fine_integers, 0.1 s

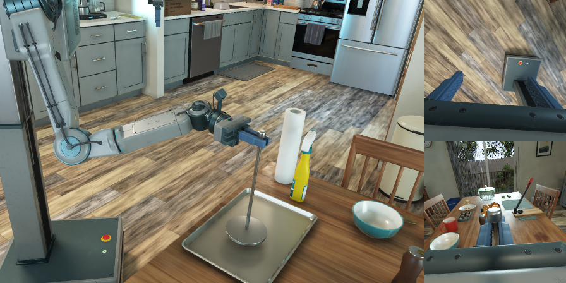R 679 -583 326, 67 -74 -5, -74 -67 0, 9. L 451 377 470, 0 0 -100, 0 -100 0, 110. Camera 379 -1378 728, 18 88 -44, 98 -17 6
67923,-58297,32578,17800,-7890,16908,948,45090,37740,46998,-31410,10,38,11000

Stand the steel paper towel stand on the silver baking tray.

67964,-58252,31524,17787,-7882,16918,0,45024,37771,47013,-31415,8,15,11000
